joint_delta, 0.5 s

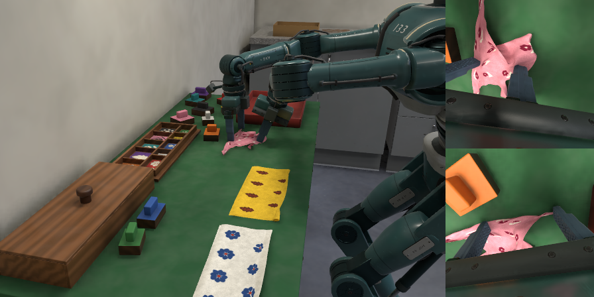R joints 79 9 -88 58 -95 87 54, 544 -38 14, -7 1 -100, -7 -100 0, 104. L joints 84 16 -101 101 61 -79 1, 458 4 15, 34 0 -94, -94 -1 -34, 0. Torso joints 312. Base. Camera 275 1178 490, 23 -89 -40, -97 -25 0

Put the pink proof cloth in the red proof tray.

R495499499496500495496500 L494480488516490492539503 B500500500
